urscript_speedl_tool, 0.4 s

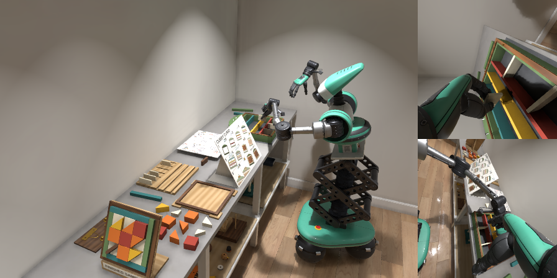R 638 783 2345, 1 100 0, -89 1 -46, 96, tips 15 -12 123, 21 106 124, 4 106 125, -13 107 122, -28 104 102. L 397 975 2398, -54 80 27, -46 -1 -89, 3, tips 15 -37 124, 24 -55 125, 6 -55 126, -10 -43 56, -22 -42 51. Base. Camera 1089, 0 43 90, 100 0 0

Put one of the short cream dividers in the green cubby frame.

speedl(in_tool([0.000, 0.000, 0.000, 0.00, 0.00, 0.00]), a=5) # right
rq_move(0) # right
set_thumb([0.000, 0.000, 0.000]) # right
set_index([0.000, 0.000, 0.000]) # right
set_middle([0.000, 0.000, 0.000]) # right
set_ring([0.000, 0.000, 0.000]) # right
set_little([0.000, 0.000, 0.000]) # right
speedl(in_tool([0.018, -0.003, 0.023, 0.00, 0.00, 0.00]), a=5) # left
rq_move(255) # left
set_thumb([-0.002, 0.005, 0.001]) # left
set_index([0.000, 0.000, 0.000]) # left
set_middle([0.001, -0.004, 0.000]) # left
set_ring([0.000, 0.000, 0.000]) # left
set_little([-0.001, 0.003, 0.005]) # left
set_base([0.000, 0.000, 0.000])
